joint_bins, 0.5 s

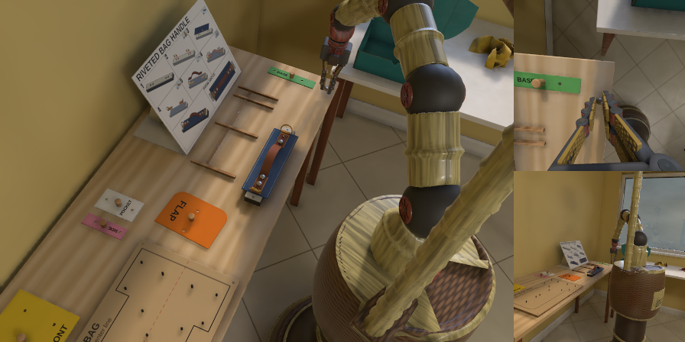R joints 37 49 18 69 0 44 -158, 601 -432 44, 0 0 -100, -86 -51 0, 12. Torso joints 266. Base. Camera -32 624 1172, 38 -45 -81, -69 -72 7

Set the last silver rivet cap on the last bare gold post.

106 84 145 175 128 109 135 14 128 128 128 128
